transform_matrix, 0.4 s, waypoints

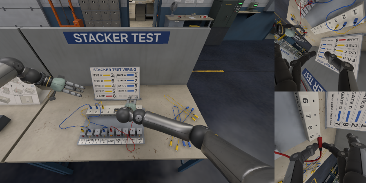R 588 27 166, 69 -18 -70, 72 4 69, 9, tips 0 -14 144, 23 79 145, 0 13 146, -23 77 145. L 615 365 314, 22 -72 -65, 61 62 -49, 23, tips 0 21 145, 23 -102 129, 0 -19 147, -23 -99 133. Base. Head 0 45. Camera 137 3 789, 70 0 -71, 0 -100 0
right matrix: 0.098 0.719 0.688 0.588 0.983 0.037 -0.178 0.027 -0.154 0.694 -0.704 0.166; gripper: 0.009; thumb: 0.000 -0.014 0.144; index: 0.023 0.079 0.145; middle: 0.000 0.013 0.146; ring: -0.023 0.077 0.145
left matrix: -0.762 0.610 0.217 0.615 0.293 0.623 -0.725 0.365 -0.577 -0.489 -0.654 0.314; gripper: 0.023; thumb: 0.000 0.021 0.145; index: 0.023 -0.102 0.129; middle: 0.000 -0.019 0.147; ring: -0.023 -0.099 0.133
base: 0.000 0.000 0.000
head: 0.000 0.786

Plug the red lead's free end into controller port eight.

right matrix: -0.188 0.678 0.711 0.617 0.868 0.453 -0.203 0.034 -0.459 0.579 -0.673 0.175; gripper: 0.000; thumb: 0.000 -0.008 0.142; index: 0.023 0.078 0.145; middle: 0.000 0.003 0.142
left matrix: -0.762 0.610 0.217 0.615 0.293 0.623 -0.725 0.365 -0.578 -0.489 -0.654 0.314; middle: 0.000 -0.020 0.147; ring: -0.023 -0.102 0.129
